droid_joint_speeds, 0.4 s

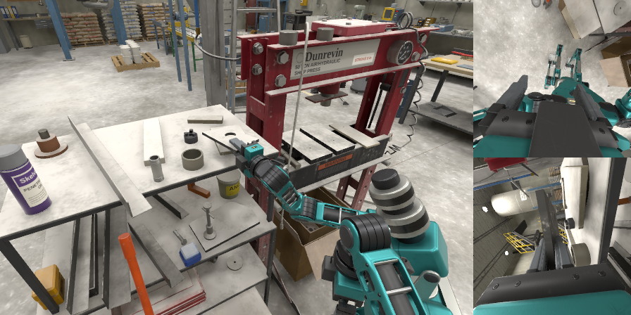R joints 94 -4 -33 70 -35 -99 -54, 599 -173 480, 76 -65 1, 2 0 -100, 16. L joints 162 40 -106 98 -31 114 -118, 262 180 362, 0 0 -100, 0 -100 0, 94. Torso joints 12. Camera 376 512 912, 25 -79 -56, -95 -30 -1

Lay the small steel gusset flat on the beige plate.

[0.12, -0.09, -0.15, -0.64, -0.36, -0.15, 0.33, 1.00, 0.00, 0.00, 0.00, 0.00, 0.00, 0.00, 0.00, 0.00, 0.000]
